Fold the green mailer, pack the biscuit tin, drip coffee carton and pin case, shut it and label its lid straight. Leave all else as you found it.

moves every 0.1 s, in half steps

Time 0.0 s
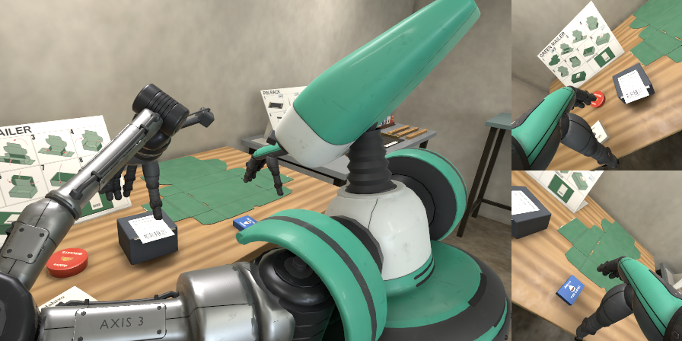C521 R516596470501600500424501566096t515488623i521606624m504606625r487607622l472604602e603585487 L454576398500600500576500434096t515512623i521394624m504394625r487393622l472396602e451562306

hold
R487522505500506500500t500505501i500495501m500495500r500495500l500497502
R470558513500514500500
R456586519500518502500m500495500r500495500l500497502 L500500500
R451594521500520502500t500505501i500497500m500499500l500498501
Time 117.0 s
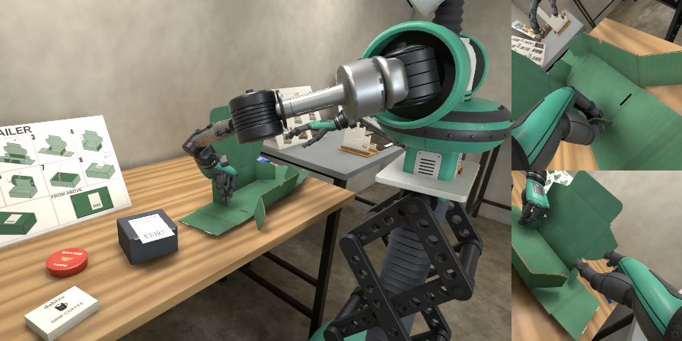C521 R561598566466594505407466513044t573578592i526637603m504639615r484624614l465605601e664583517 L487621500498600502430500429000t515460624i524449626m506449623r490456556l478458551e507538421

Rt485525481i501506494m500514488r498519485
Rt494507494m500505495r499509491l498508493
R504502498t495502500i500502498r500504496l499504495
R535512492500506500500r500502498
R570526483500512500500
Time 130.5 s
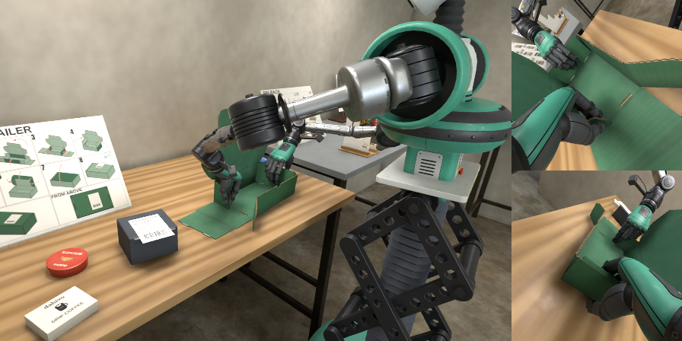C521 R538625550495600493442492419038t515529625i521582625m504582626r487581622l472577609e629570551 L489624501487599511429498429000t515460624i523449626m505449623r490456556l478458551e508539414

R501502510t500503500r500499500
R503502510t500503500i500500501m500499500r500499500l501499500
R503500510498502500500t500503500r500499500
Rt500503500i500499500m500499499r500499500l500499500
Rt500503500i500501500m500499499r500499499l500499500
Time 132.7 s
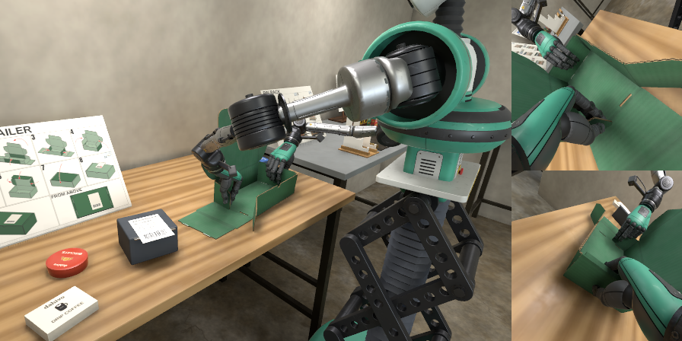C521 R539626552495600492443491419006t516557620i521578625m504579625r487579621l472580609e629570552 L489624501487599511429498429000t515460624i523449626m505449623r490456556l478458551e508539414

R496500502498502502500t504528481m500490497
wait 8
R496500500
hold
hold
R496502502t502521487i499484497m500492498l501498500
R494504501500502500500t501516491i499488498m500494498r501496500
R494506503502502500500t500512494i499490499m500495499r501497500l500499500
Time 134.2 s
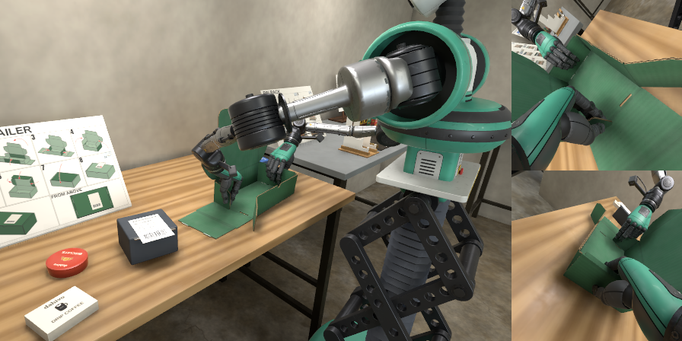C521 R539626552495600493443491418006t517557620i521578625m504579625r487579621l473579609e628570552 L489624501487599511430498429000t515460624i523449626m505449623r490456556l478458551e508539414

R494508503502504500500t500509496i500492499m500496499
R494510503502504498500t499507497i500493499m500496499
R493512505t499506497r500497499 L500522496496500498500
R493514507502502496500t499506497i499494499m500497499r500498500
R495516508504502496500t499506497i499495499
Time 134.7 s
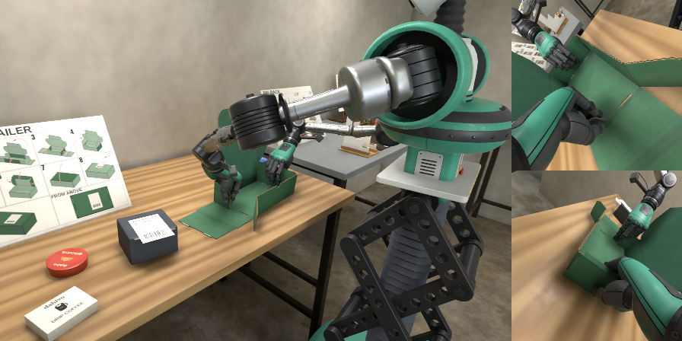C521 R538626552496600494443493418008t517555621i521578625m504579625r488579621l473579609e628570552 L489624501487599511430498429000t515460624i523449626m505449623r490456556l478458551e508539415

Ri499496499m500498499 L499522494
hold
hold
Rt499505498
Rm500498500 Lt505468484i495517492m500512494
L500520496t501488496i499506498m500504498
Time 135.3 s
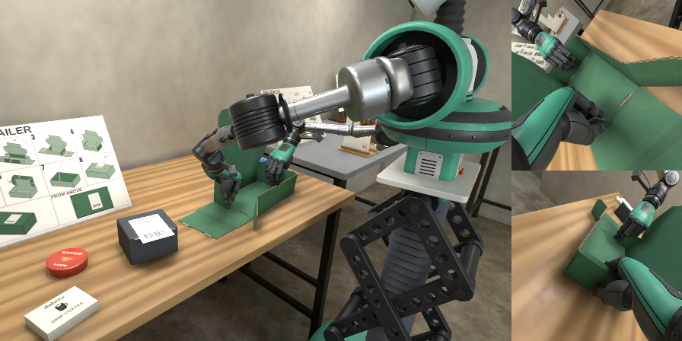C521 R538626552496600496443494418009t517555621i521578625m504579625r488579622l473579609e628570552 L488624501487599511430498429000t515461624i525450626m504449623r490456556l478458551e508539414

Lt500501500i499499500m501500500
Rt499508497i500494500m500496500 L500518496t500501500i498498500m501498500
L498514496t501501499i500497500m500498500
L498510496t501500499i500497500m500497500
L498508496t501503500i499493500m500494501r500501502l500501501
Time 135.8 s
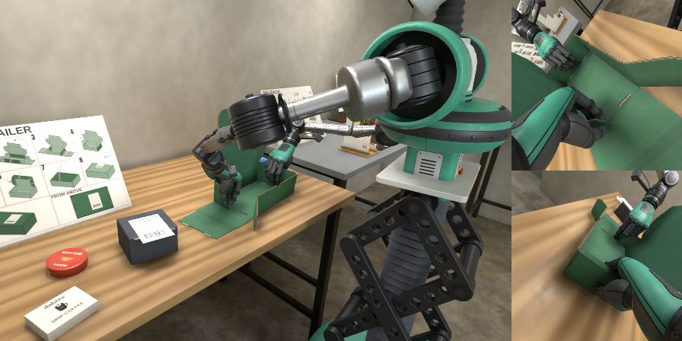C521 R538627552496600496443494418008t517555622i521578625m504578625r488578622l473580609e628570552 L489624500487599510429498429004t514465624i524446626m505447623r490456555l478458551e508539415

L498506496t501510500i500486500m500487502r500504505e498494502
L498504498t502517500i500483500m501482502r500503509l501502505
Rt499508496 L496502500t502523499i501481500m501479502l501501504
L498502500t501516500i500485500m501484501r500501508l501502504
L498498502t500507500m500492500r500500505l501502503
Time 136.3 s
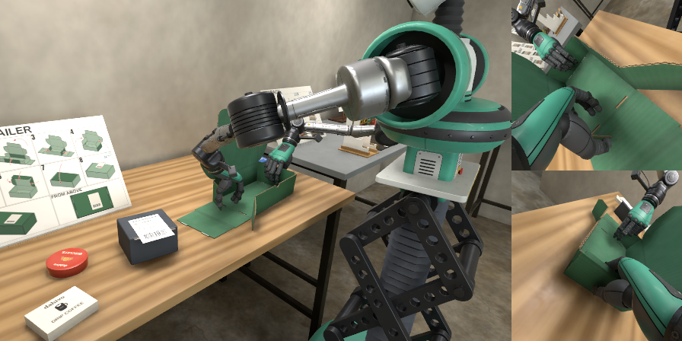C521 R537627553496600496442495418006t516556622i521577625m504578625r488578622l473580609e628570552 L489624500488599509429498429051t516489624i524423626m506422625r490460565l479461556e507538414

L498490500t499499501r500500503l501501503
Rr500498499 L498452500t499497500i500499500r500500501
L500414502r500500499
L508394505500498498500l500500501
Rr500499500 L521402510501496494500e493454475
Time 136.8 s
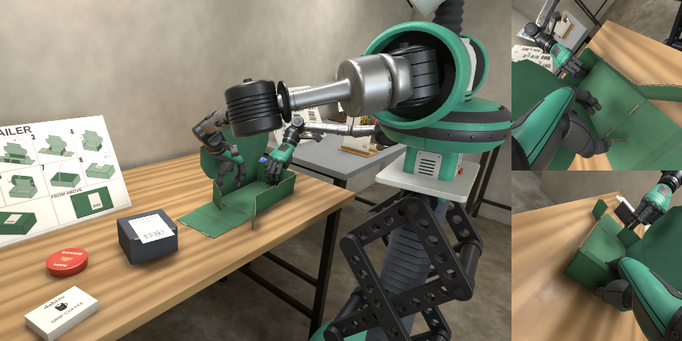C521 R537627553496600496442495418006t516556621i521577625m504577625r488577621l473580609e628570552 L490607500488599510430499428050t515486624i523421626m506421625r490460566l479462559e506531410

Rt500508497 L552434524501494488500e495470489
L580470539500490484500l500499501e498488504
L600494545500488480500e499502512
Rt500508496 L601496549502486480500
L600496547502488480500
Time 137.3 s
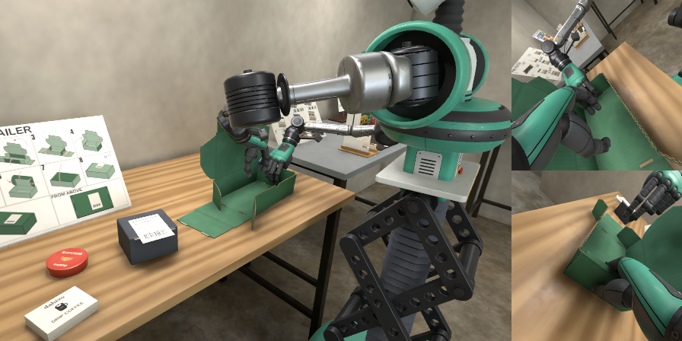C521 R537627553496600496442495418006t516556622i521577625m504577625r488578621l473580609e627569552 L512600510502599510438509422050t515486624i523421626m506421625r490460566l479461560e505528410

L592498542502488482500
L559498527501492488500
L523500511
hold
hold
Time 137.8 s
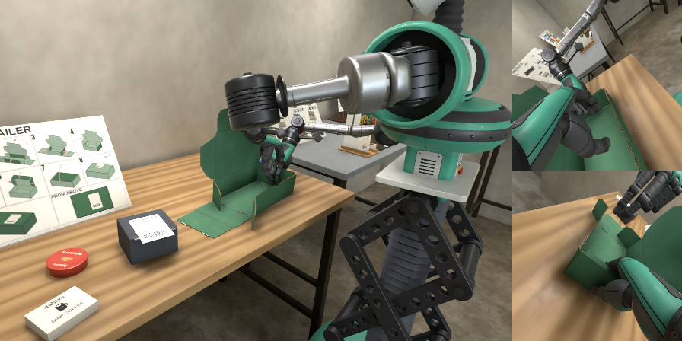C521 R537627553496600496442495418006t516556622i521577625m504577625r488577621l473580609e627569552 L523600515508599511442513419050t515486624i523420626m506421625r490460566l479461560e505529413

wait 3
L498500502
hold
hold
Rt500509496
hold
L508502517
L526502543e497498542
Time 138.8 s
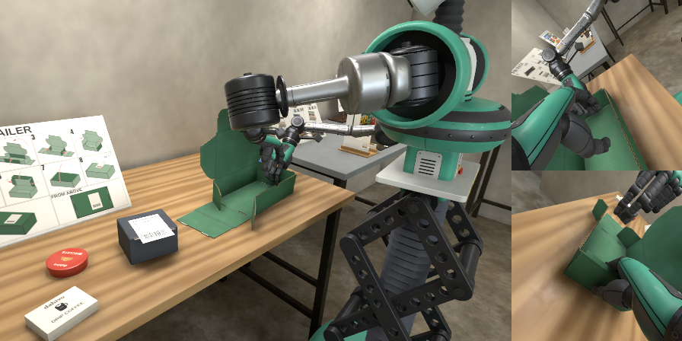C521 R537627553496600496442495418006t516556622i521577625m504577625r488577621l473580609e628569552 L523600516508599511442514419050t515486624i523421626m506421625r490460566l479461560e505529414

L539504565e499500564
L543508571e502504571
L541522567e509512567
L538538558e513522564
L528542543e515524548
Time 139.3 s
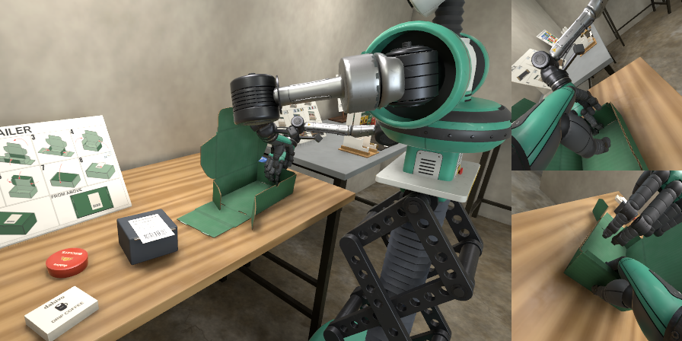C521 R537627553496600496442495418006t516556622i521577625m504577625r488577621l472580609e628569552 L534604532508599511442514419050t515486624i523420626m506421625r490460566l479461560e507532431

L514536522e511522525
L501526506502500500500e507514507
R500510500 L498524500e504512500
L500526498
L498534498i500501500
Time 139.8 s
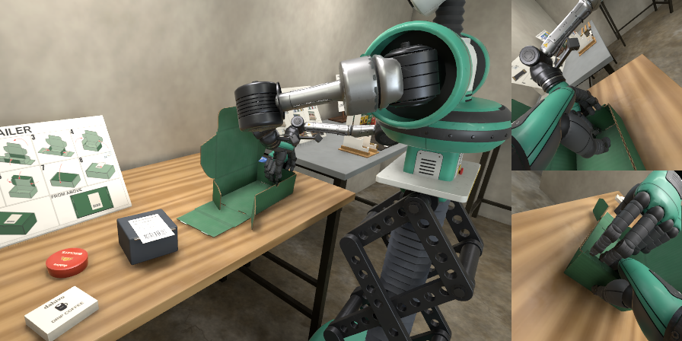C521 R538627553496600496442495419005t516556622i521576625m504577625r488577621l472580609e627569552 L536609535509599513442515420050t515486624i524420625m506421625r490460566l479461560e509536434

Rr499498500 L498536496
L498536496m500499501
Rt501509496r500498500 Li500503500
L497532494m501497502
Li500504500m501497503
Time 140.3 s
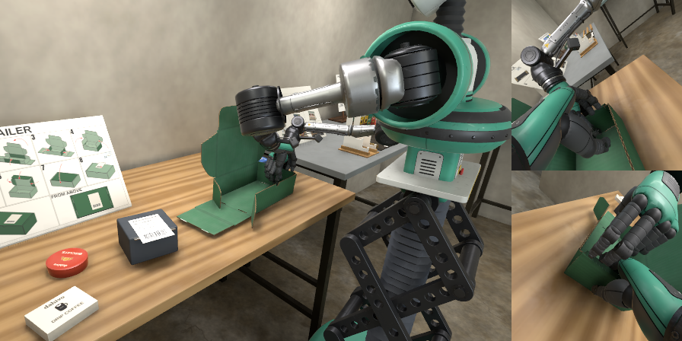C521 R538627553496600496442495419005t516556622i521576625m504577625r487577622l472579609e627569552 L536610536510598515443518420050t515486624i524419625m506422623r490460566l479461560e509537434

Rt502520489i499490499m500496500r500497500 L490510485
R498514500t505532478i499482496m500491498r500495499l500498500 L477472467i499505500m500496503
R498516502t505534476i499481496r500494499 L469444450494494501500i499507500m500497502e478448447
R500516502i500478495m500490498r500494499l500497500 L466434442502482500500i500503500m499500500
R500518502500502498500 L470454438504470500500i500499500m500502499
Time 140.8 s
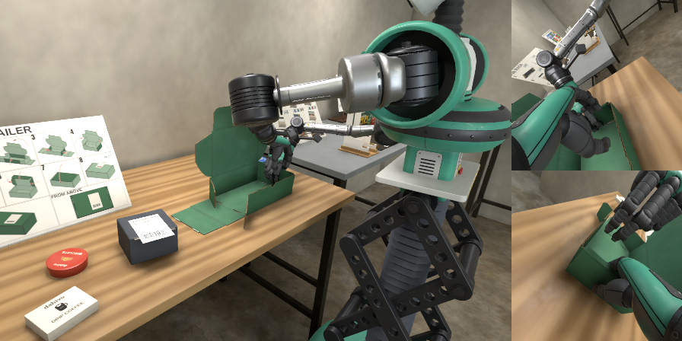C521 R537627553496600496442494419002t517559621i521577625m504576625r488575621l473578609e627569552 L530601527508599514447516417050t515486624i523423625m506419626r490460566l479461560e505529423

R498522502l500498500 L476478441506464499500
Rl500498500 L478490447508462497500i500498500
Rt504531478m500489496l500497500 L479494449508462497500
R502522502 L481492450508462497500
L483490450508462497500
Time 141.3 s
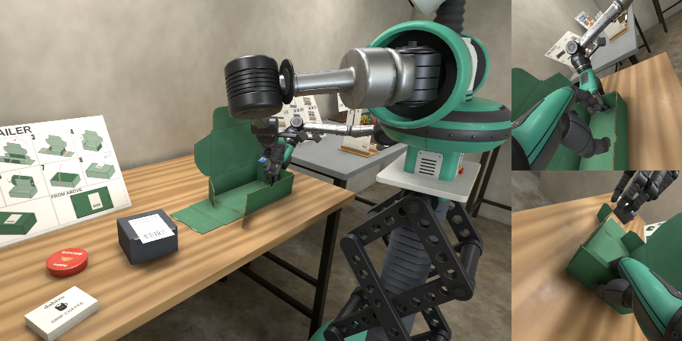C521 R537627553496600495442494419002t518558621i522576625m504575625r488574621l473575609e626569552 L526597514503597523474523406050t515486624i524421625m507421625r490460566l479461560e505522403

Rm500489497r500494499l500497500 L481492450510460497500
L477492449510460497500
L475494449510460497500
Rl500499500 L477496451510460499500
L479502451512460501500
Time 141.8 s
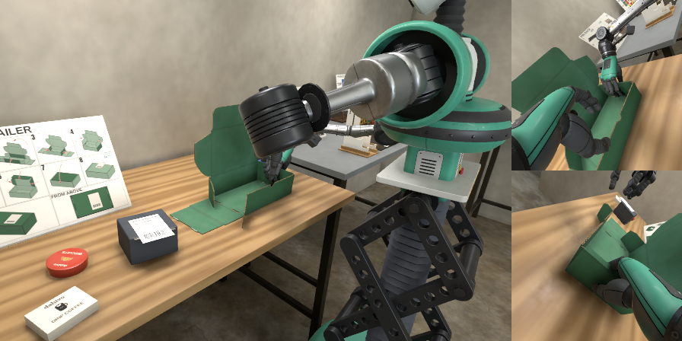C521 R536627553495600495442494419002t518558621i522576625m504575625r487574621l473574609e626569552 L521595500496595531508531405050t515486624i524421625m507421625r490460566l479461560e516531381

L481504452514462503500
L483510452516462504500
L485514454517464506500
L485518456519464508500
L484520458519466510500
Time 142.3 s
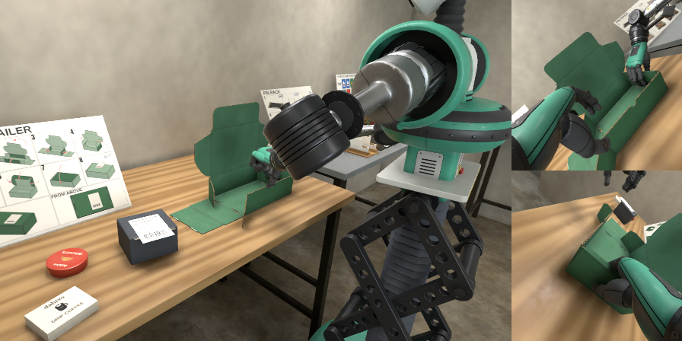C521 R536627553495600495442494419002t518558621i522576625m504575625r487574621l473574609e626569552 L517596487481590540536544418050t515486624i524421625m507421625r490460566l479461560e525532369

L486526462519466510500e513514491
L486538466519468508500e508526503
L486550482515476508500
L488564503508488505500
L483562512
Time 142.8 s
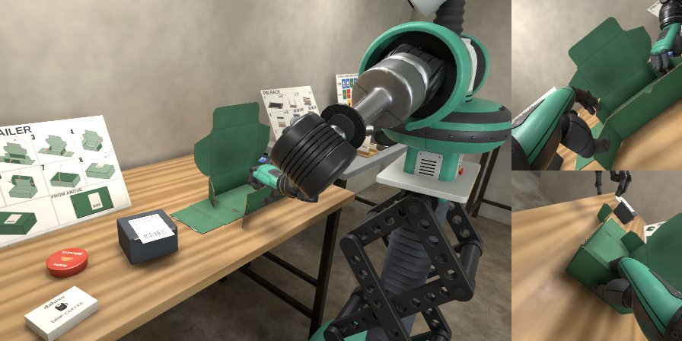C521 R536627553496600495442494419002t518558621i522576625m504575625r487574621l473574609e626570552 L513607480463581546550559437050t515486624i524421625m507421625r490460566l479461560e528540370

L471550509
L455532505494500495500
L441514508487506491500
L434504513479512486500
L439500524476520483500
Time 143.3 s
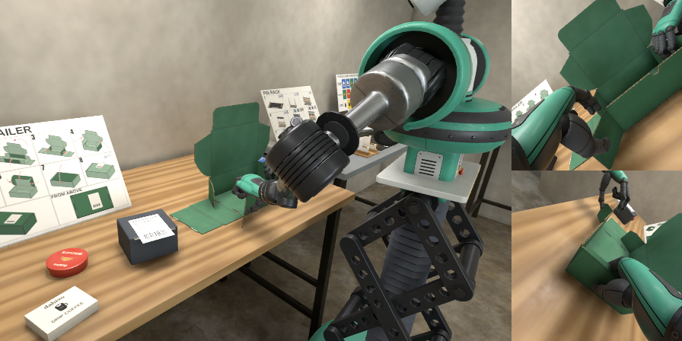C521 R536627553496600495442494419002t518558621i522576625m504575625r487574621l473574609e626569552 L502614482469586541551551431050t515486624i524421625m507421625r490460566l479461560e526541373

L454498535481528488500
L465496543490536495500
L477496546498538498500
L487496547500540498500
L499498550500540500500t501498500
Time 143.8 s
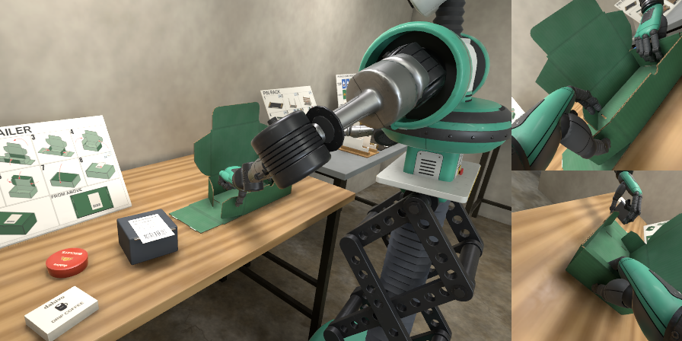C521 R536627553495600495442494419002t518558621i521576625m504575625r487574621l473574609e626570552 L495614491486591540530542415052t514487624i524421625m507421625r490460566l479461560e520540379

L507498551500540500500
L518500552500540500500t502497501
L529500551500540500500
L537502546500536500500t503495500
L542502537500530498500
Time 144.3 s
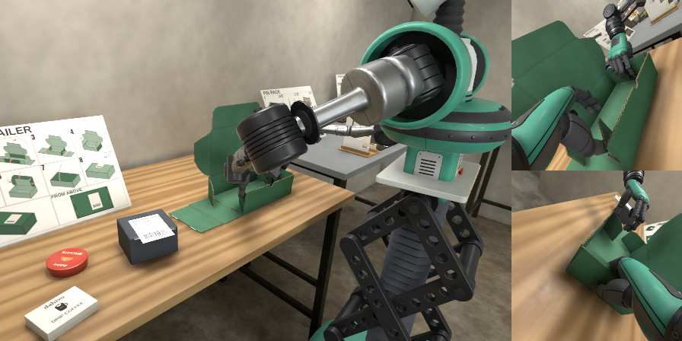C521 R536627553496600495442494419002t518558621i521576625m504575625r487574621l473574609e626569552 L501613504500590543498543410052t513488625i524421625m507421625r490460566l479461560e513539391

L521502510500512498500t503495500
L479502476500486500500t504497500
L452498442498468500500
L452488426500462500500t502501500
L470466424500470500500t501502500
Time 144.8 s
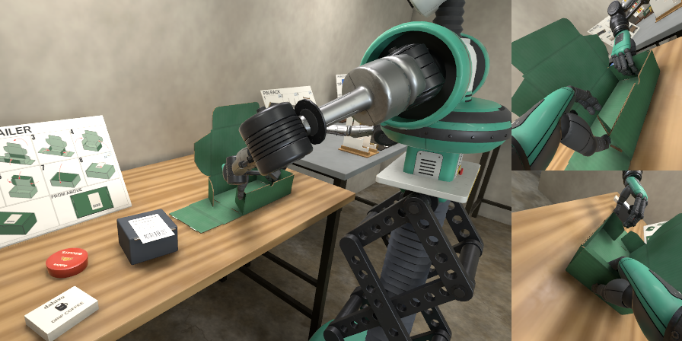C521 R536627553495600495442493419002t518558621i521576625m504575625r487574621l473574609e626569552 L497612496496590542508543410047t517482624i524421625m507421625r490460566l479461560e516538384

L486438428t499503500
L498424429498492498500t498503500
L509436420496488498500
L514462423496484498500
L512486443496484498500
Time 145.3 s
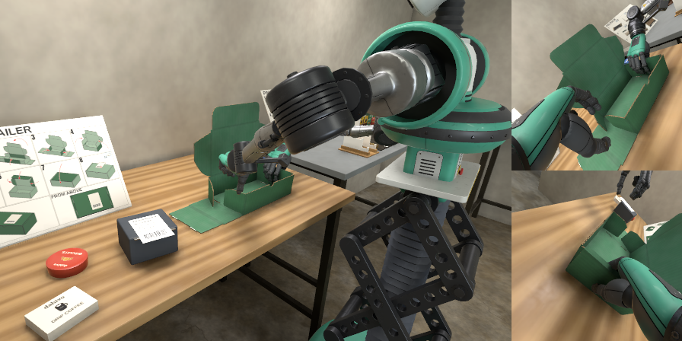C521 R536627553496600495442493419002t518558621i521576625m504575625r487574621l473574609e626569552 L497597476490591540521541411050t515485624i524421625m507421625r490460566l479461560e525521366

L509502459496486498500
L508506467498488498500
Re500502496 L508506467498488498500e514472485
L510504467500488498500
L516508449496482498500
